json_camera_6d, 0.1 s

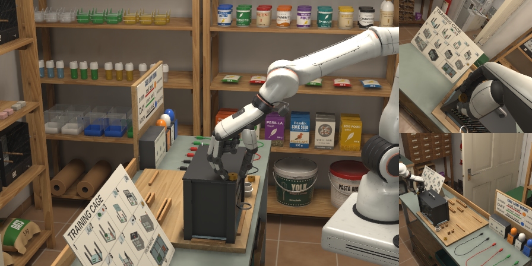R 96 108 1673, 2 94 34, -100 3 -3, 29, tips 21 41 177, 33 92 178, 9 92 178, -14 57 94, -30 55 84. Base. Camera 889, -1 -95 -32
{"arm": {"position": [0.096, 0.108, 1.673], "rotation": [0.036, 0.335, -0.942, -0.999, 0.026, -0.029], "gripper": 0.029, "thumb": [0.021, 0.041, 0.177], "index": [0.033, 0.092, 0.178], "middle": [0.009, 0.092, 0.178], "ring": [-0.014, 0.057, 0.094], "little": [-0.030, 0.055, 0.084]}, "base": [0.000, 0.000, 0.000]}

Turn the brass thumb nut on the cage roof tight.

{"arm": {"position": [0.095, 0.107, 1.674], "rotation": [0.212, 0.315, -0.925, -0.977, 0.074, -0.199], "gripper": 0.029, "thumb": [0.021, 0.041, 0.177], "index": [0.033, 0.092, 0.178], "middle": [0.009, 0.091, 0.178], "ring": [-0.014, 0.057, 0.094], "little": [-0.030, 0.055, 0.084]}, "base": [0.000, 0.000, 0.000]}
